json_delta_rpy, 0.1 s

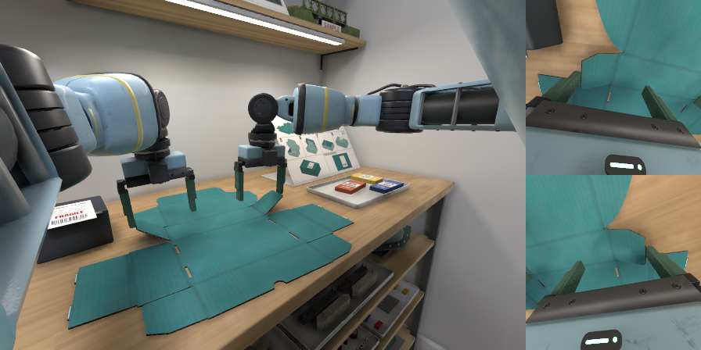R 608 -195 877, 2 4 -100, -18 -98 -4, 110. L 653 39 878, 0 -5 -100, -19 -98 5, 110. Base. Camera 166 203 1086, 71 -65 -26, -68 -73 -1

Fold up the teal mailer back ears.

{"right": {"position": {"x": -2.5, "y": -12.6, "z": -9.9}}, "left": {"position": {"x": 2.3, "y": 12.6, "z": -9.3}}}
